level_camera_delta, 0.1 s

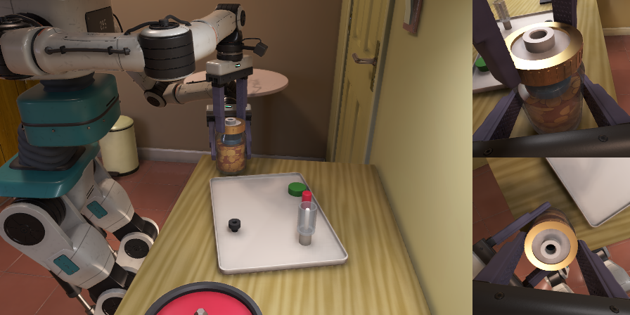R -17 348 924, 0 100 -1, -62 -1 -79, 76. L -18 432 912, 5 46 -88, -100 0 -6, 83. Camera 481, 0 44 90, 100 1 0

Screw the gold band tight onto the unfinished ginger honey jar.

R502500500500506500513 L502500499500494500499
